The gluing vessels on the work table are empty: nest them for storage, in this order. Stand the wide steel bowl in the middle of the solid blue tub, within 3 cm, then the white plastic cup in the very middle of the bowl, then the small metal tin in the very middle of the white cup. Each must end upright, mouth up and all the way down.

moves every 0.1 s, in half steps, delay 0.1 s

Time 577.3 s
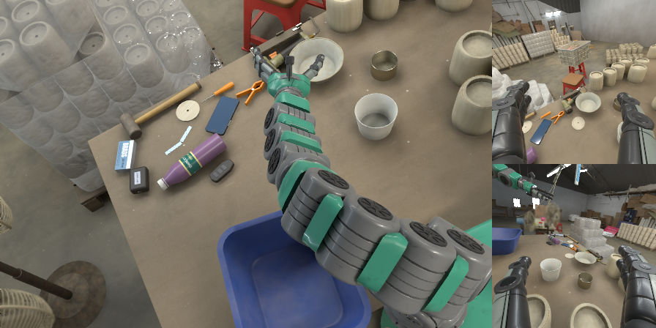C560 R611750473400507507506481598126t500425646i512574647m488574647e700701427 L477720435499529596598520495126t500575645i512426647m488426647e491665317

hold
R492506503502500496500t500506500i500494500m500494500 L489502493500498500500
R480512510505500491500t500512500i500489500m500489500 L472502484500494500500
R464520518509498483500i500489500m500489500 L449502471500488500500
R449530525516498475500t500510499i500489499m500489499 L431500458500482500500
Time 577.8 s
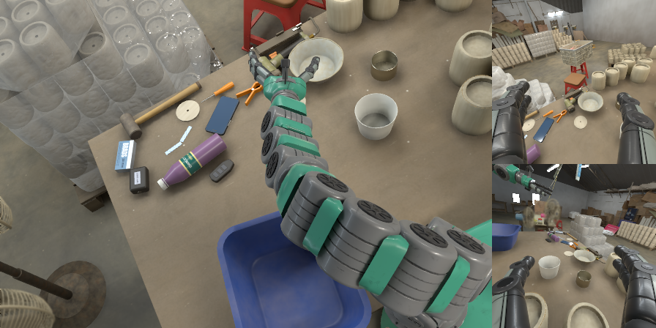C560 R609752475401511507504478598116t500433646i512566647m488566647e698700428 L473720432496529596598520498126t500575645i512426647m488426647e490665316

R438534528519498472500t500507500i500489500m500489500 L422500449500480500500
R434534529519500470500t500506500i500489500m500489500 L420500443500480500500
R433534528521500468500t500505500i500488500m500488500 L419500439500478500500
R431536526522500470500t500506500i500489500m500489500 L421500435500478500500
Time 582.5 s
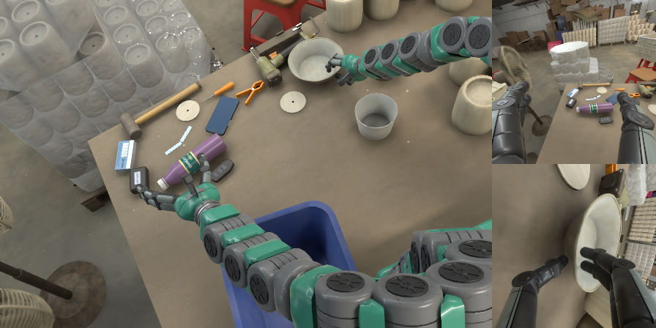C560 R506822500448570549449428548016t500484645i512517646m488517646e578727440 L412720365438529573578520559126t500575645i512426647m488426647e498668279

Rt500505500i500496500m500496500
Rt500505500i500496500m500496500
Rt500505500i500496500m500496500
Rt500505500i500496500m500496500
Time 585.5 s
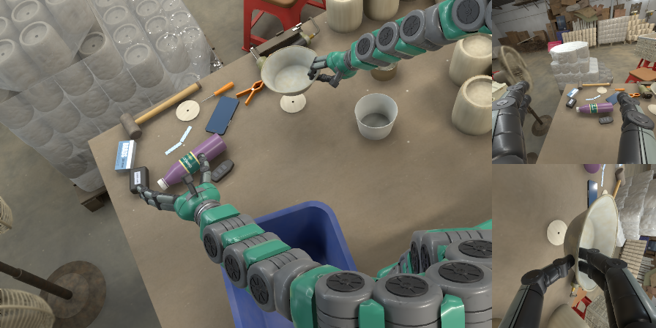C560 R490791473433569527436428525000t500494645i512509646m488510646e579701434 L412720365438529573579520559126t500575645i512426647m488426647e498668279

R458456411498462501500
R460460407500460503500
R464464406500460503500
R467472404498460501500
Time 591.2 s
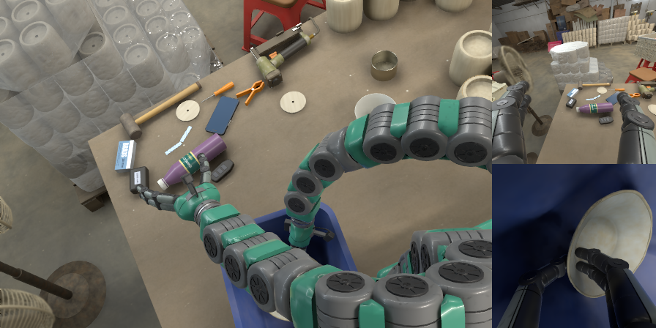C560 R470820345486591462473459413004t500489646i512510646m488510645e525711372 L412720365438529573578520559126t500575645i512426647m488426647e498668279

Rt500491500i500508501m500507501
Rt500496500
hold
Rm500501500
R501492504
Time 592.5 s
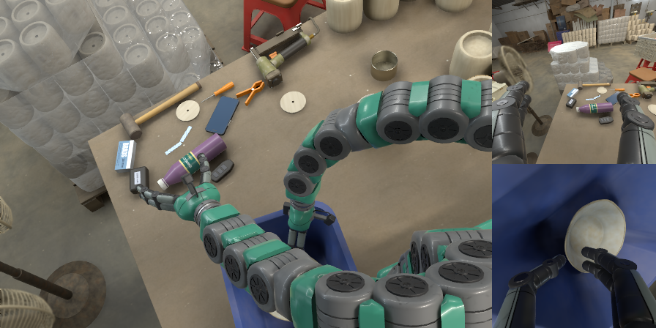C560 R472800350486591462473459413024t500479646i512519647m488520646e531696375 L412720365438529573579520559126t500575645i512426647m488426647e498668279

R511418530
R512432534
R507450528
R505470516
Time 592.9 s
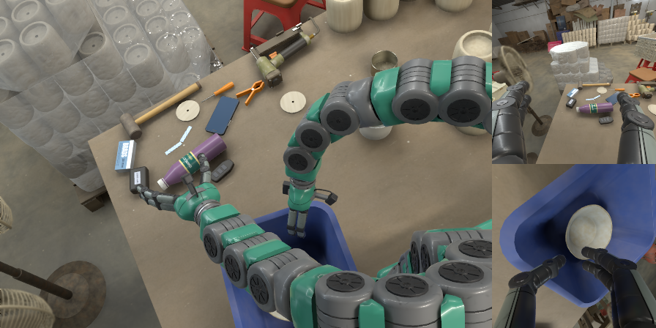C560 R475783356486592462473460413024t500479646i512519647m488520646e538685379 L412720365438529573579520559126t500575645i512426647m488426647e498668279

R501488507
hold
hold
R500500500
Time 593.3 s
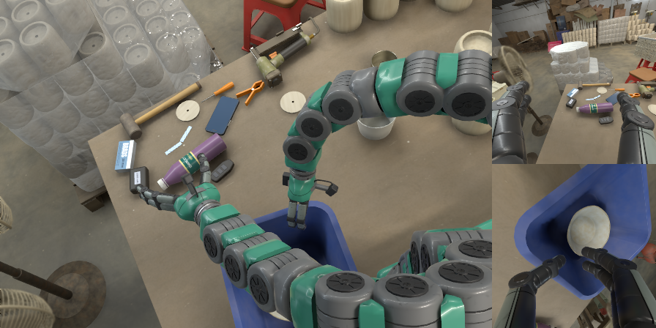C560 R475779358487591462473460413024t500479646i512519647m488520646e539683380 L412720365438529573578520559126t500575645i512426647m488426647e498668279

R502500506500504500500t500497500i500504500m500503500
R507500515497510500500
R513502526493518498500t500497500
R517502538491526495500
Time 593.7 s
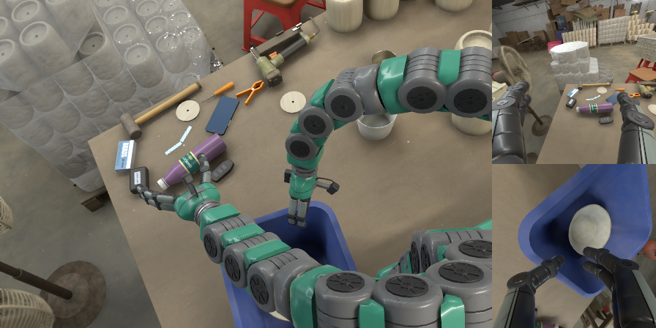C560 R476779361485591461468458415028t500477646i512522647m488522646e540683381 L412720365438529573579520559126t500575645i512426647m488426647e498668279

R523504545491532495500m500501500
R527504547489534493500
R527504547489536493500
R524502547491536495500
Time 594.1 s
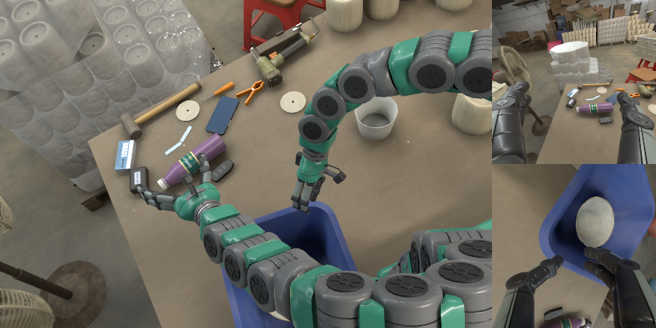C560 R481780370479589459447454429030t500476646i512523647m488523646e547682390 L412720365438529573579520559126t500575645i512426647m488426647e498668279

R526502546491534495500
R529502546491534495500
R529502546489534496500
R529502543488534494500
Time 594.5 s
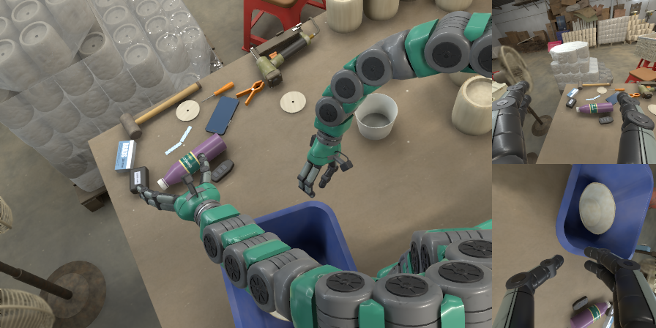C560 R486780380470586459429452449031t500476646i512523647m488523646e555681399 L412720365438529573579520558126t500575645i512426647m488426647e498668279

R529504541488534494500
R529504541489534496500
R531502542489534496500
R532500541491534495500
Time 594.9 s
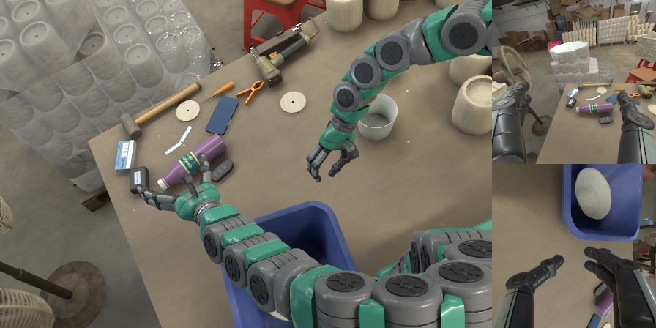C560 R493781390463584460417451474031t500476646i512523647m488523646e565681407 L412720365438529573579520558126t500575645i512426647m488426647e498668279

R532502538491534495500
R532504538489534496500
R532504538488534497500
R534504537489534496500
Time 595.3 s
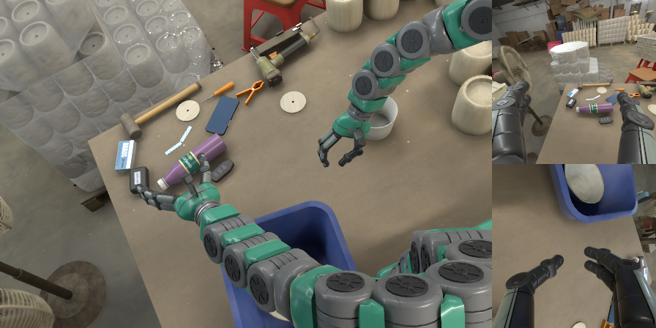C560 R500782398455582464412452501031t500476646i512523647m488523646e575681413 L412720365438529573579520558126t500575645i512426647m488426647e498668279

R533502535489536496500
R534500534489536496500
R534502534490534497500
R536502533489534499500
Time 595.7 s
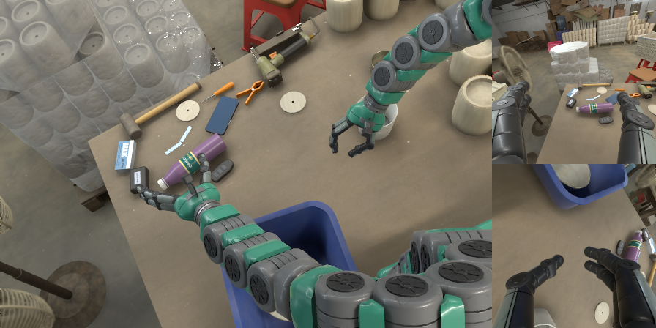C560 R507782406448580470415455528031t500476646i512523647m488523646e585680417 L412720365438529573579520558126t500575645i512426647m488426647e498668279

R535502531488534497500
R535504531488534497500
R538504529488534497500
R538502529490534497500
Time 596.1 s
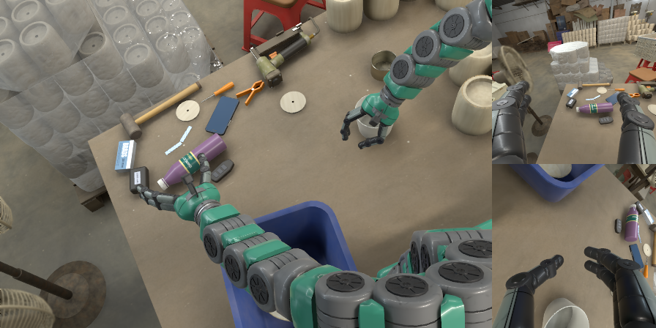C560 R515783413442578477425460553031t500476646i512523647m488523646e595681420 L412720365438529573579520558126t500575645i512426647m488426647e498668279

R536502530490534497500
R537502524488534497500
R537502524489534499500
R537502527489536499500
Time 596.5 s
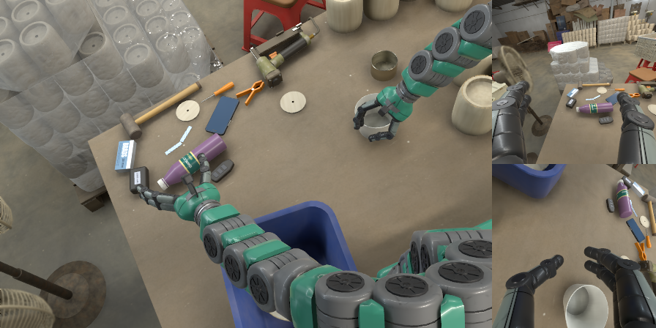C560 R523783419438577486442467574031t500476646i512523647m488523646e605681421 L412720365438529573579520558126t500575645i512426647m488426647e498668279

R537504524489534499500
R539504523489534499500
R542510528489534499500
R548520536489534499500
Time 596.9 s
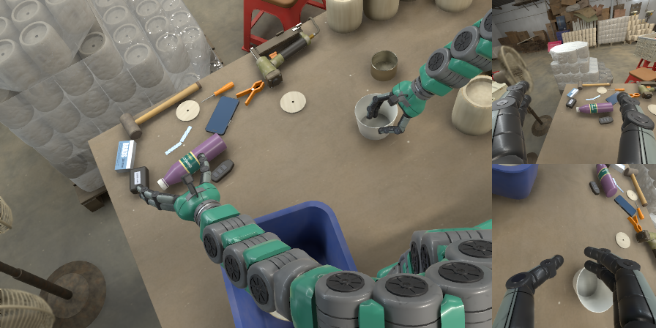C560 R531784425436577497464474589031t500476646i512523647m488523646e614681422 L412720365438529573579520558126t500575645i512426647m488426647e498668279

R551534542492526499500
R549548543494514499500
R539550540496508498500
R529540531
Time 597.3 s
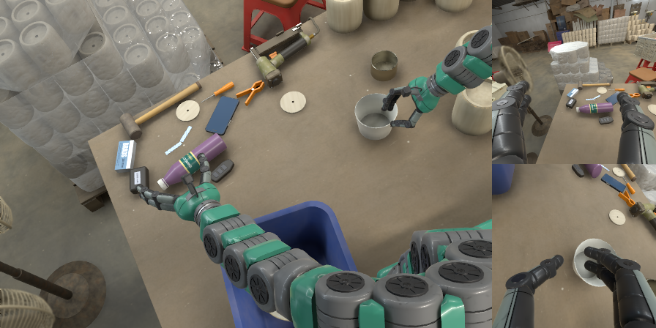C560 R541793434436577503479479596031t500476646i512523647m488523646e625689428 L412720365438529573579520559126t500575645i512426647m488426647e498668279

R516522518502500499500
hold
R501502502
hold
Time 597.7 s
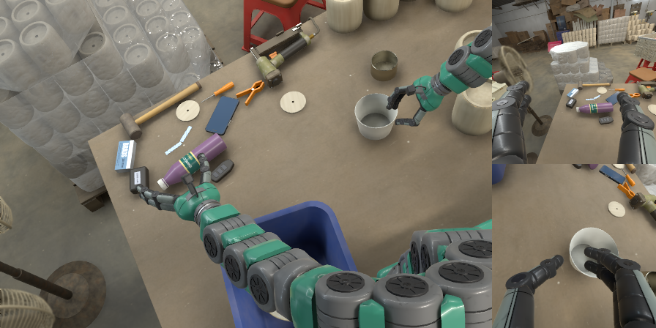C560 R544797438436577503479479596031t500476646i512523647m488523646e629694432 L412720365438529573578520559126t500575645i512426647m488426647e498668279

hold
R492518499t500502500i500499500m500499500
R484536500t500506498i500495499m500496499
R479546499t500502500i500498500m500499500
R476550499t500506498i500495499m500495499
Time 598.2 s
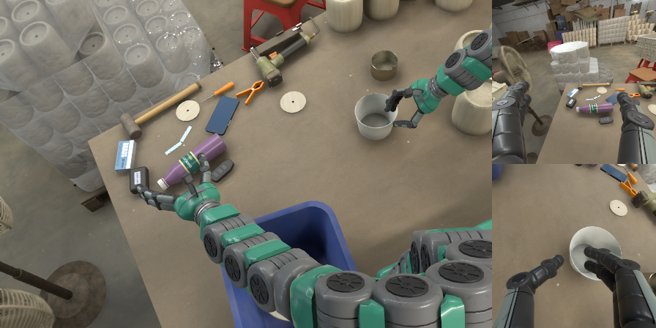C560 R543801438436577503479479596028t500477645i512522647m488522646e627698434 L412720365438529573578520559126t500575645i512426647m488426647e498668279

R479544499t500499501i500500501m500499501
R484536500
R486530501i500501500
R487524500
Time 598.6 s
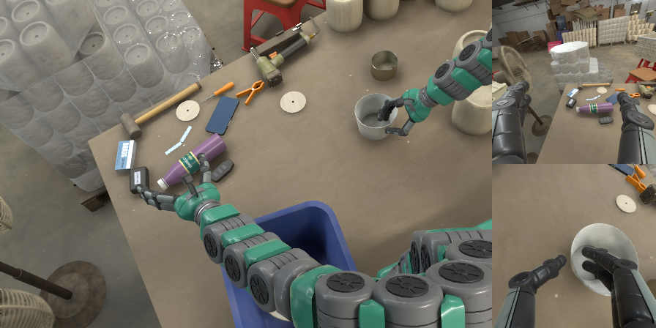C560 R538810438436577503479479596023t500480645i512520647m488520647e624709439 L412720365438529573578520559126t500575645i512426647m488426647e498668279

R493514501
hold
R500500500
hold
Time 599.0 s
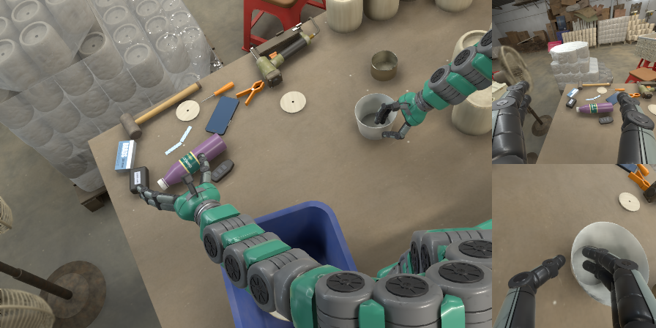C560 R537814438436577503479479596025t500479646i512520646m488520647e623713440 L412720365438529573578520559126t500575645i512426647m488426647e498668279

Rt500503500i500498500m500496500
Rt500505500i500496500m500494500
Rt500505500
Rt500505500i500496500m500494499
Rt500505500i500496500m500494499
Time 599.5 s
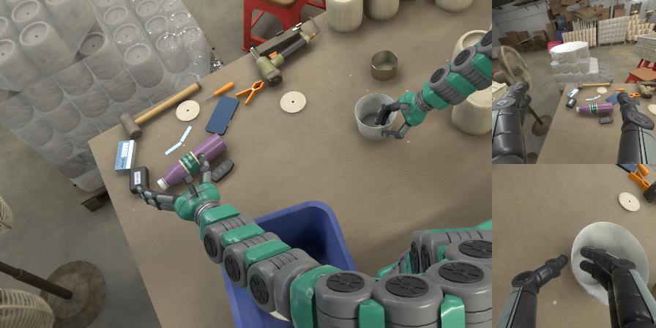C560 R536814438436577503479479596016t500483646i512517646m488515647e623713440 L412720365438529573578520559126t500575645i512426647m488426647e498668279

Rt500505500i500496500m500494500
Rt500505500i500496500m500495500
Rt500505500i500496500m500495500
Rt500505500i500496500m500495500
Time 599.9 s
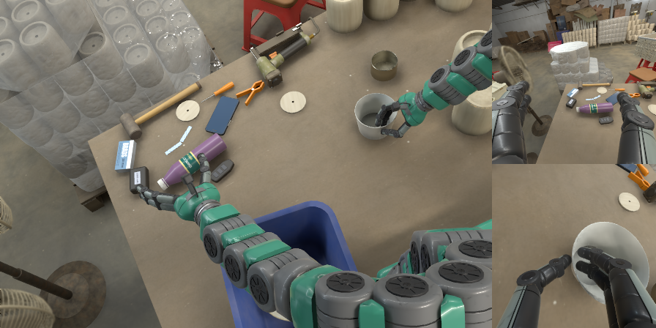C560 R537814438436577503479479596005t500489646i512513646m488509647e623713440 L412720365438529573578520559126t500575645i512426647m488426647e498668279

Rt500501500i500495500m500498500
Ri500495500m500500499
Rt500505498i500498499m500495498
Rt500515493i500493496m500489495
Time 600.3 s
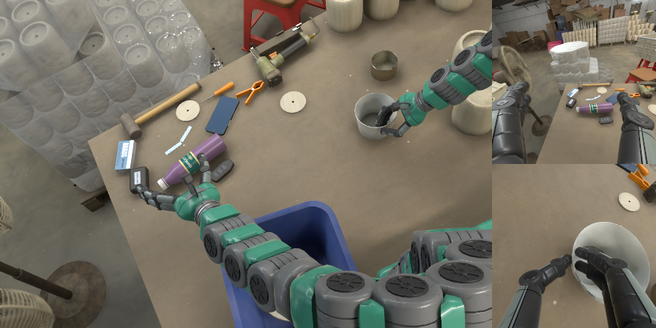C560 R537814438436577503479479596002t500489646i512509647m488508647e623713440 L412720365438529573578520559126t500575645i512426647m488426647e498668279

Rt500523488i500487493m500483492
R500496500t500524486i500484492m500481491
R500480500t500522487
R500460500
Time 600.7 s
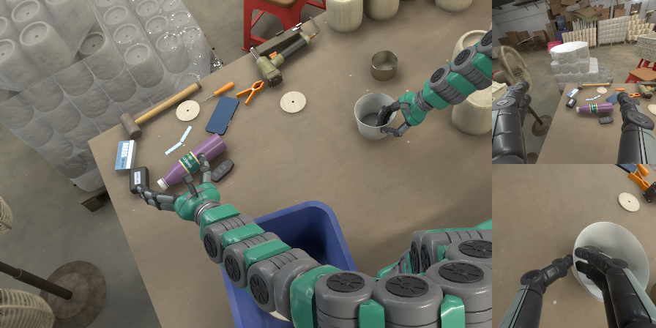C560 R537813438436577503479479596000t500493645i512509646m488507647e623712440 L412720365438529573578520559126t500575645i512426647m488426647e498668279

R500440500t500521488
R500430500i500483492
R498442501
R498458501
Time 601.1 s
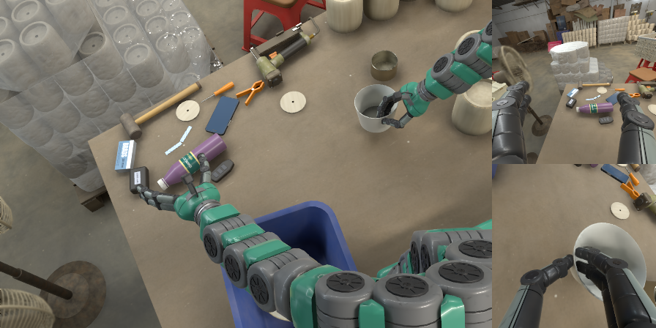C560 R537800438437577503479479596000t500494645i512509646m488507647e621699435 L412720365438529573578520559126t500575645i512426647m488426647e498668279

R500478500
hold
hold
hold
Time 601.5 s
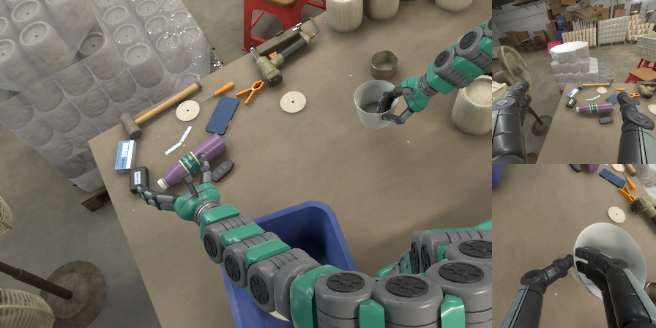C560 R537796438436577503479479596000t500493645i512509646m488507647e621693432 L412720365438529573578520559126t500575645i512426647m488426647e498668279

hold
R487488490500494500500
R471476477500484500500
R458462462501476502500
R448452450501468502500
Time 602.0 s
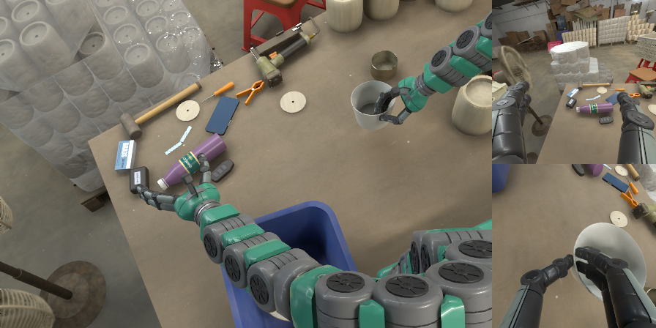C560 R534793435436577500474479594000t500493645i512509646m488507647e617690430 L412720365438529573578520559126t500575645i512426647m488426647e498668279

R443446440500464503500e440452466
R442444439500464503500e439454464
R441442437500464503500e444462465
R444446432500462503500e450468468
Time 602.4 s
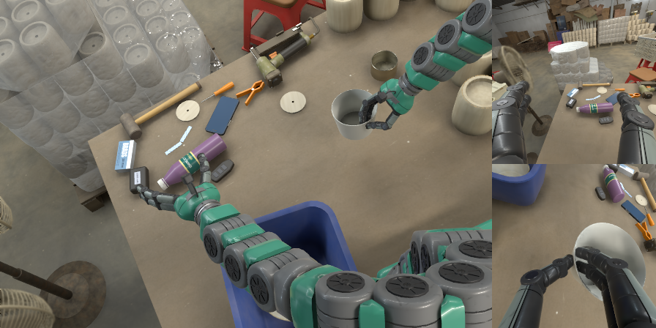C560 R522782423438577484452478585000t500494645i512509646m488507647e604680422 L412720365438529573578520559126t500575645i512426647m488426647e498668279

R447452432501462504500
R448462431501464504500
R450474427498464504500
R452480423498464504500
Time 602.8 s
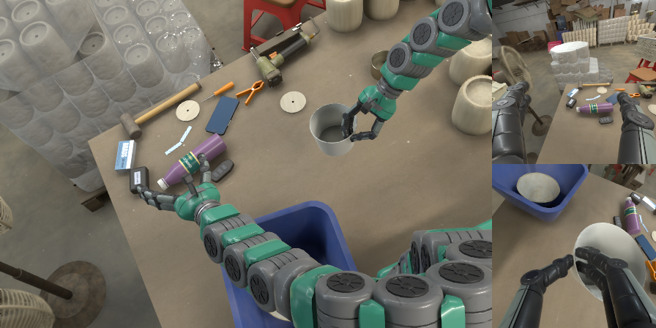C560 R510772407444577469431477568000t500494645i512509646m488507647e591673415 L412720365438529573578520559126t500575645i512426647m488426647e498668279

R455490423500464503500
R458498421500462503500
R460500420500464503500t500520489i500482491m500481490
R463502417498464504500
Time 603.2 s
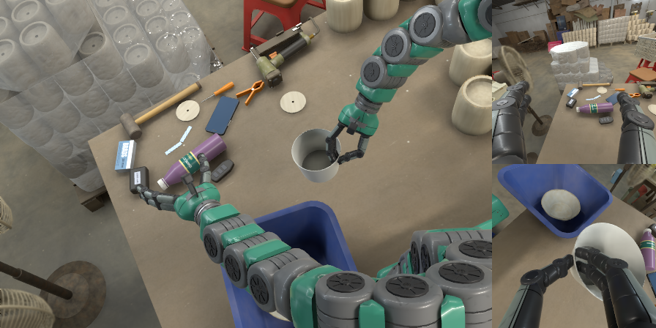C560 R500769390454576454415476546000t500494644i512509646m488507647e578674409 L412720365438529573578520559126t500575645i512426647m488426647e498668279

R466500418498464504500
R469500415500464503500
R471502411500464503500
R474500409498464501500
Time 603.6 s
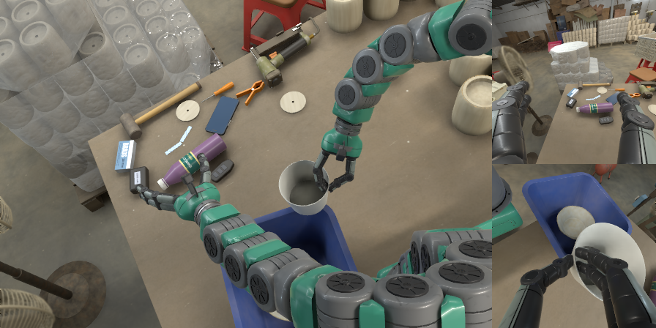C560 R493769371467576443406475521000t500493645i512509646m488507647e564676402 L412720365438529573578520559126t500575645i512426647m488426647e498668279

R476498415500466503500
R484500421498470504500
R487502441498478501500
R490500462498484501500
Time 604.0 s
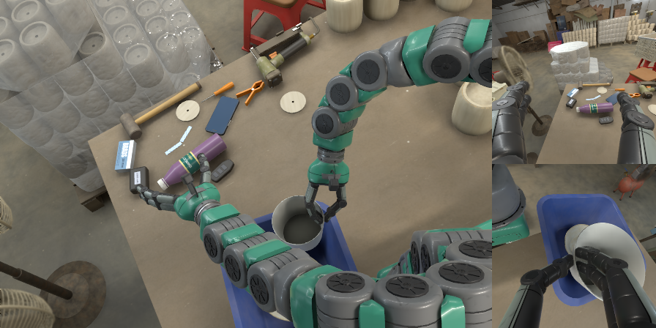C560 R489769352482575436403474496000t500493645i512509646m488507647e552679391 L412720365438529573578520559126t500575645i512426647m488426647e498668279

R497500480
R499500493498498501500
hold
hold
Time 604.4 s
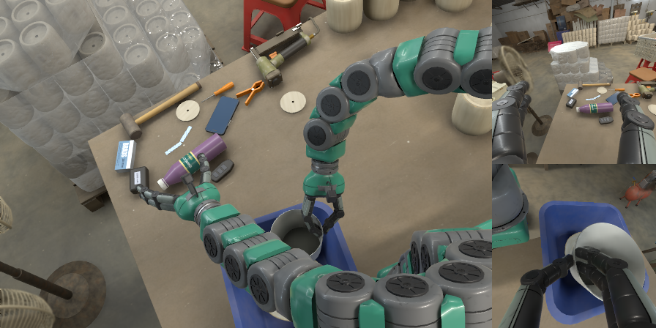C560 R488769347487575435404474489000t500493645i512509646m488507647e548680388 L412720365438529573578520559126t500575645i512426647m488426647e498668279

R494518489t500519490
R484536477500496500500
R476554463500494500500
R471564454500494503500
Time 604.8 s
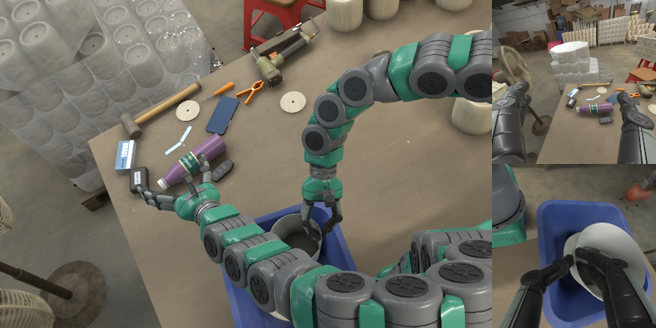C560 R486773344488575434404474488000t500493645i512509646m488507647e545683387 L412720365438529573578520559126t500575645i512426647m488426647e498668279

R472572451500494503500
R473570453501494502500
R476570460501496502500
R483574472
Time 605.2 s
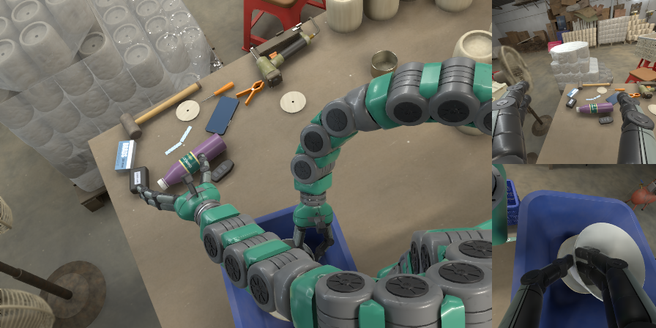C560 R480788334491574434405473483000t500493645i512509646m488506647e534694381 L412720365438529573578520559126t500575645i512426647m488426647e498668279

R492572486500500503500
R496568495
R498556501
R500542503
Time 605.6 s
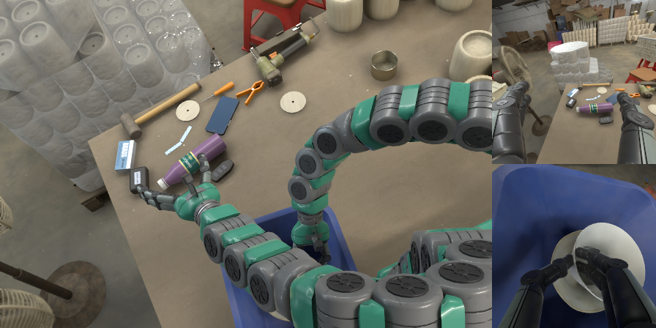C560 R478803330492574433405473482000t500493645i512509646m488506647e528706378 L412720365438529573578520559126t500575645i512426647m488426647e498668279

R500532500
R500526500
R500516500
hold
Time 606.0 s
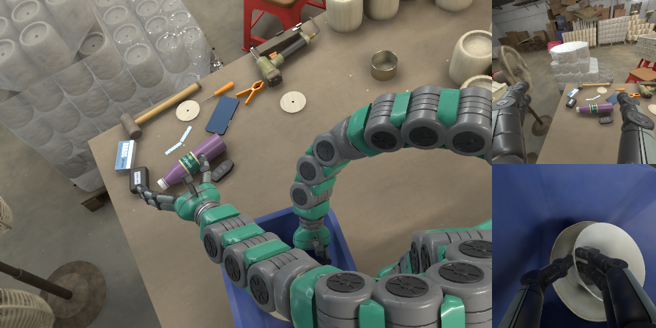C560 R478811330491574433406472482000t500493645i512509646m488506647e526712379 L412720364438529573578520559126t500575645i512426647m488426647e498668279

hold
Rt500514493i500486493m500485493
Rt500505498i500495498m500495498
Rt500499500i500501500m500501500
Rt500499500i500501500m500501500
Rt500498500i500502500m500502500
Rt500498500i500502500m500502500
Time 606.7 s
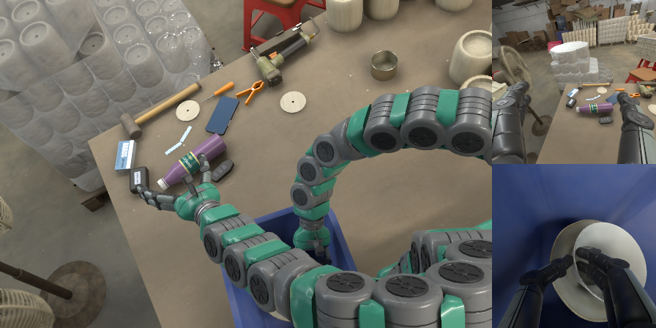C560 R478812330491574434406472482001t500491645i512511646m488509647e526712379 L412720365438529573578520559126t500575645i512426647m488426647e498668279

Rt500494500i500506500m500507500
Rt500493500i500506500
Ri500504500
Ri500501500
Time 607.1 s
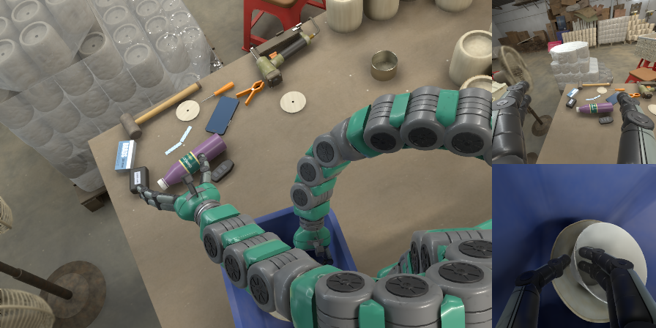C560 R478812330491574433406472482013t500486645i512516646m488514647e526712379 L412720365438529573578520559126t500575645i512426647m488426647e498668279

R500498500t500498500
R502484503
R505466506
R505452509
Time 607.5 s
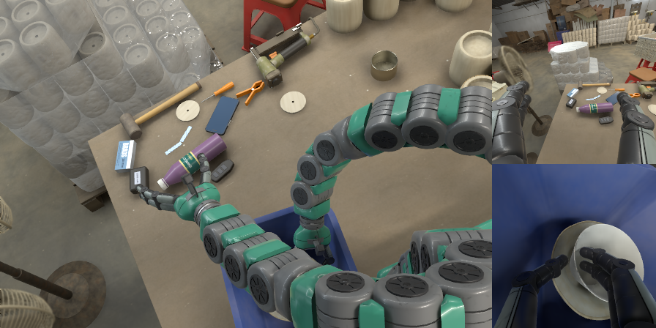C560 R478810331491574434406472482016t500483645i512516646m488516647e526711379 L412720365438529573579520559126t500575645i512426647m488426647e498668279

R503444513
R503432520
R503424526
R505418532
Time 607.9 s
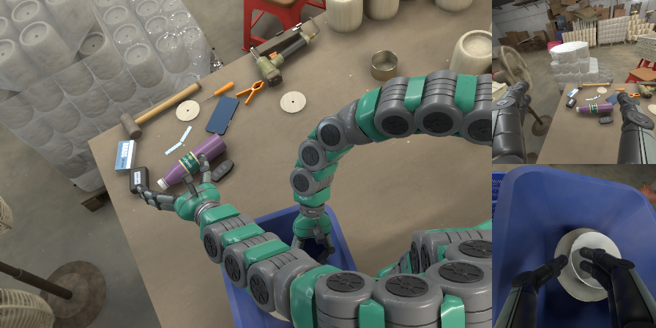C560 R479796334490574434406472482016t500483645i512516646m488516647e531702381 L412720365438529573579520559126t500575645i512426647m488426647e498668279

R506420536
R503438530
R503460523
R501482512
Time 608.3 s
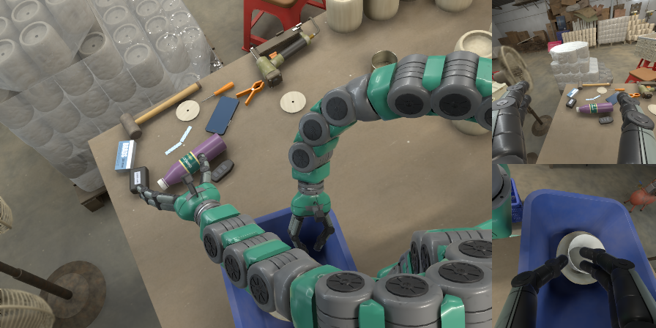C560 R480781341490574434406472482016t500483645i512516646m488516647e537691384 L412720365438529573579520559126t500575645i512426647m488426647e498668279

hold
hold
hold
R501502517500508500500t500497500i500503500m500503499
